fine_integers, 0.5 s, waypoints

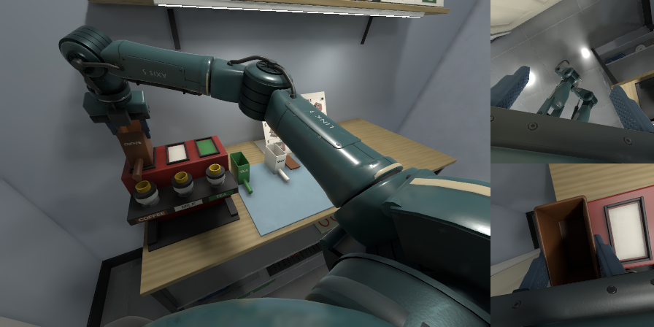R 608 -25 311, 38 -2 -92, -20 -98 -7, 53. L 340 400 350, 0 -1 -100, 65 -76 1, 110. Base. Head -34 38. Camera 101 -48 530, 65 -44 -61, -56 -83 0
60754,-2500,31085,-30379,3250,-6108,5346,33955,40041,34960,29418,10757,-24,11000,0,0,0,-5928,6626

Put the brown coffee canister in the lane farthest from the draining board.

60673,-1913,30041,-31104,3001,-6743,4359,33957,39991,34987,29424,10757,-22,11000,-7,-11,-1,-5908,6622
